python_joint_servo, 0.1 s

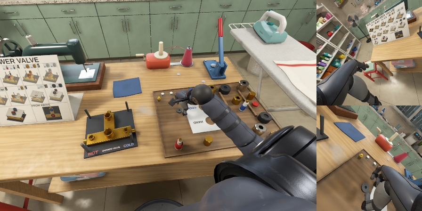R joints -5 36 4 122 22 -80 27, 455 -359 31, 0 0 -100, 98 -22 0, 26, tips 16 19 106, 16 75 108, 6 44 74, -10 40 66, -21 39 60. L joints -36 62 85 133 85 -105 23, 291 466 314, 0 0 -100, -98 -18 0, 96, tips 15 12 123, 21 -106 124, 4 -106 125, -13 -107 122, -28 -104 102. Torso joints 646. Base. Head -30 50. Camera 117 -38 593, 56 -32 -77, -50 -87 0
right.servo_j([-0.086, 0.632, 0.067, 2.127, 0.389, -1.395, 0.478])
right.gripper.move(0.026)
right.move_thumb(0.016, 0.019, 0.106)
right.move_index(0.016, 0.075, 0.108)
right.move_middle(0.006, 0.044, 0.074)
right.move_ring(-0.010, 0.040, 0.066)
right.move_little(-0.021, 0.039, 0.060)
left.servo_j([-0.635, 1.088, 1.490, 2.328, 1.489, -1.832, 0.405])
left.gripper.move(0.096)
left.move_thumb(0.015, 0.012, 0.123)
left.move_index(0.021, -0.106, 0.124)
left.move_middle(0.004, -0.106, 0.125)
left.move_ring(-0.013, -0.107, 0.122)
left.move_little(-0.028, -0.104, 0.102)
torso.move(0.646)
base.move(0.000, 0.000, 0.000)
head.move(-0.525, 0.874)

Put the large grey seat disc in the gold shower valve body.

right.servo_j([-0.108, 0.621, 0.063, 2.098, 0.373, -1.348, 0.469])
right.move_thumb(0.016, 0.018, 0.106)
right.move_middle(0.006, 0.044, 0.075)
